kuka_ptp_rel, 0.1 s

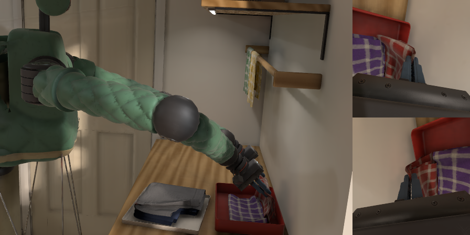R joints 91 51 -117 108 25 -63 11, 859 -322 925, 73 -20 -65, -63 17 -76, 4. L joints 69 16 -88 89 24 -63 -19, 905 -157 924, 73 -20 -65, 63 -18 76, 3. Torso joints 752. Base. Camera 250 -1641 1529, 19 95 -23, 98 -18 5

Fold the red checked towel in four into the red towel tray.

R: PTP_REL {A1 0.51, A2 0.19, A3 -0.52, A4 0.74, A5 1.04, A6 -0.08, A7 -0.09}
R: GRIP(6.2)
L: PTP_REL {A1 0.08, A2 0.38, A3 0.01, A4 0.98, A5 1.08, A6 -0.93, A7 -0.22}
L: GRIP(5.3)
SET_torso({t1 -1.9})
